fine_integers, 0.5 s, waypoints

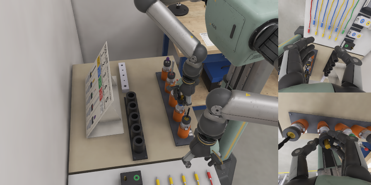R 284 35 1026, 0 -11 -99, -1 -99 11, 35, tips 0 -23 144, 23 17 145, 0 30 147, -23 18 145. L 417 385 1135, -1 0 -100, 100 0 -1, 56, tips 0 38 145, 23 -36 146, 0 -36 147, -23 -36 146. Base. Camera 760 699 1951, -24 -62 -74, -94 35 1
28358,3548,102568,30268,-132,-46,3471,0,-2271,14397,2303,1703,14453,0,2970,14691,-2303,1794,14477,41666,38525,113524,-22157,-22253,99,5583,0,3765,14523,2303,-3558,14611,0,-3588,14663,-2303,-3625,14625,0,0,0

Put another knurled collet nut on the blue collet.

28308,3513,101888,30292,-132,-15,1977,0,-469,13727,2303,1325,14286,0,843,14094,-2303,1233,14312,41650,38477,113566,-22156,-22249,93,5572,0,3753,14530,2303,-3613,14608,0,-3626,14665,-2303,-3670,14649,-2,2,4
